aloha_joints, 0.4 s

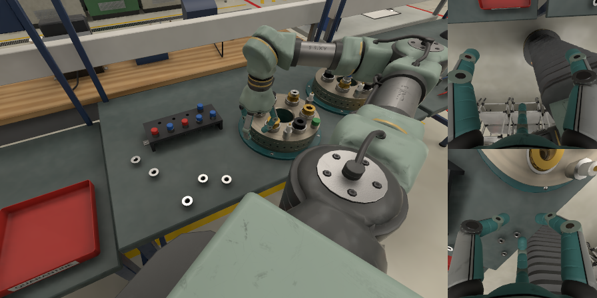R joints 87 98 -88 123 -125 109 12, 284 -496 137, 0 0 -100, -93 37 0, 50, tips 0 -33 147, 28 16 147, -29 16 147. L joints 117 34 -78 117 -103 128 -47, 355 127 364, 0 0 -100, 0 -100 0, 142, tips 0 82 147, 71 -41 147, -71 -41 147. Torso joints 418. Base. Head -53 49. Camera 71 -65 583, 40 -53 -75, -80 -60 0
[2.043, 0.591, -1.365, 2.038, -1.797, 2.238, -0.817, 1.00, 0.000, 0.082, 0.147, 0.071, -0.041, 0.147, -0.071, -0.041, 0.147, 1.518, 1.719, -1.528, 2.150, -2.183, 1.894, 0.203, 0.35, 0.000, -0.033, 0.147, 0.028, 0.016, 0.147, -0.029, 0.016, 0.147, 0.418, 0.000, 0.000, 0.000, -0.925, 0.849]

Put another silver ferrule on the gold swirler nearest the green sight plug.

[2.043, 0.591, -1.364, 2.038, -1.797, 2.238, -0.817, 1.00, 0.000, 0.082, 0.147, 0.071, -0.041, 0.147, -0.071, -0.041, 0.147, 1.402, 1.532, -1.652, 2.366, -2.259, 1.680, 0.763, 0.35, 0.000, -0.033, 0.147, 0.028, 0.016, 0.147, -0.028, 0.016, 0.147, 0.418, 0.000, 0.000, 0.000, -0.925, 0.849]
